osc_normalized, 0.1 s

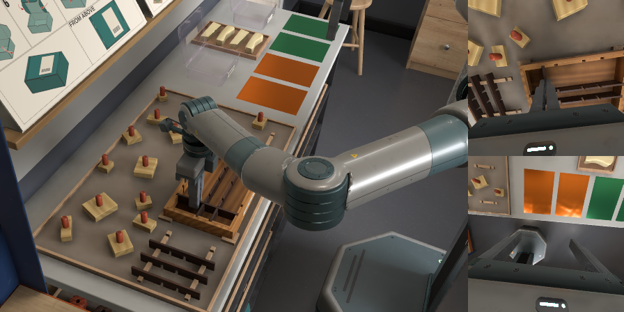R 482 -202 261, 0 0 -100, 0 -100 0, 128. L 616 426 38, 0 0 -100, 6 -100 0, 4. Base. Camera 251 1202 953, 25 -70 -66, -91 -40 8

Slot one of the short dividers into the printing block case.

[0.000, 0.000, 0.000, 0.000, 0.000, 0.000, -1.00, 0.000, 0.000, 0.000, 0.000, 0.000, 0.000, 0.78, 0.000, 0.000, 0.000]
